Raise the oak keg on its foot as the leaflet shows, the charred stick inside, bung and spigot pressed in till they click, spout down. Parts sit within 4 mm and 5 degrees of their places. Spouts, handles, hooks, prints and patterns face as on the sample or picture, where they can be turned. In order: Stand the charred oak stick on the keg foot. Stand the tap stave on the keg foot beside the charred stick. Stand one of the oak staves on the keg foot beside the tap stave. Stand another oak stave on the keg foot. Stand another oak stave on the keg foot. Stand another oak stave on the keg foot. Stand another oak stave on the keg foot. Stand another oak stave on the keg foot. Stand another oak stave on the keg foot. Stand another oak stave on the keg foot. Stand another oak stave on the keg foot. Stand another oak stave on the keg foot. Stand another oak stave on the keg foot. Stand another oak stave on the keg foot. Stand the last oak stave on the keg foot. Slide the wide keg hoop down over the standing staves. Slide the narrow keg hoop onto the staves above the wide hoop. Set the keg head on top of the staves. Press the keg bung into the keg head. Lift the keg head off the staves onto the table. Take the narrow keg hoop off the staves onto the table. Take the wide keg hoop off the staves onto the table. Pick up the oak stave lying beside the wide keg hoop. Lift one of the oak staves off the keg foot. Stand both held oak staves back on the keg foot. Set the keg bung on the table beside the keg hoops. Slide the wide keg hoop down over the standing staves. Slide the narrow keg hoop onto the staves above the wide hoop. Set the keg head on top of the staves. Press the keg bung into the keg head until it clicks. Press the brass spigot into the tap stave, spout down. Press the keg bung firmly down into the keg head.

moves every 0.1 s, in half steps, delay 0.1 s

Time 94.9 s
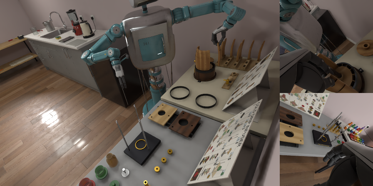C537 R440651487500600500512500401060t515510624i524584625m506584625e374616546 L612632532503600497568495427002t516462623i524444625m507445625e632580580

L464498491500546500500t507452465i494529483
L477500494500530500500
L487500495500518500500
hold
L498500501
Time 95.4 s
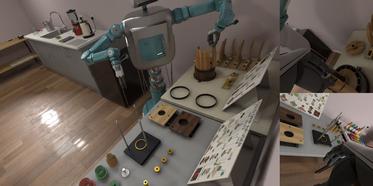C537 R440651487500600500512500401060t515510624i524584625m506584625e374616546 L605632530502600496541496409002t516462623i523444625m507445625e630576573

hold
hold
L497502499501504502500
L494504496504508503500
L489506496507510501500
L487510497509512500500
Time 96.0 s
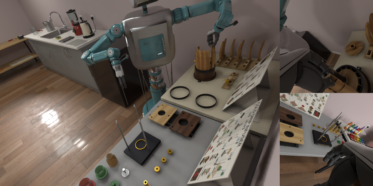C537 R440651487500600500512500401060t515510624i524584625m506584625e374616546 L604632529501600499537499407002t516462623i523444625m507445625e630576571

L490514498507510501500
L493516499
L496512500
L497508499
L500506500497500499500t506452466
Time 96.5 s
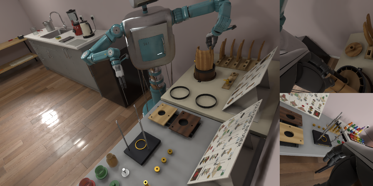C537 R440651487500600500512500401060t515510624i524584625m506584625e374616546 L602635529500600502533502406002t516462623i523444625m507445625e629576568

L500506500495500498500
L501506502
L500510500
L500516500502500499500
L499518498503500501500
